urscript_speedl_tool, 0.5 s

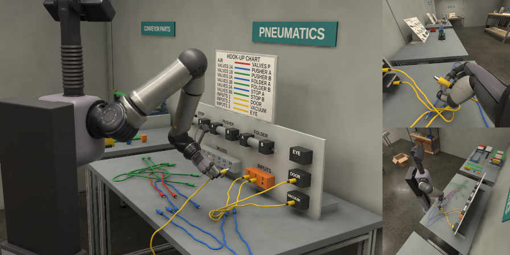R 109 486 1389, 75 64 14, 11 9 -99, 2, tips 15 28 90, 15 48 92, 5 38 53, -8 36 47. Base. Camera 1488, 0 23 97, 100 -1 0

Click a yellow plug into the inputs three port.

speedl(in_tool([-0.007, -0.105, 0.109, 0.28, -0.33, -0.23]), a=5)
rq_move(255)
set_thumb([0.000, 0.000, 0.000])
set_index([0.000, 0.000, 0.000])
set_middle([0.000, 0.000, 0.000])
set_ring([0.000, 0.000, 0.000])
set_base([0.000, 0.000, 0.000])
